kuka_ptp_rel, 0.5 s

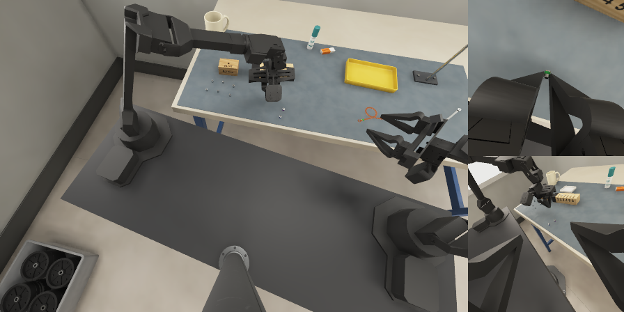R joints 47 -48 149 53 19 126, 219 -220 217, 41 83 -38, 88 -46 -6, 66. L joints 53 28 80 -7 66 -104, 377 85 52, 16 -1 -99, 34 -94 6, 8. Camera -152 21 630, 37 14 -92, 36 -93 0

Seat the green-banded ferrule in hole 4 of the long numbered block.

L: PTP_REL {A1 -9.81, A2 7.69, A3 -13.36, A4 29.56, A5 16.53, A6 -1.79}
L: GRIP(0.0)
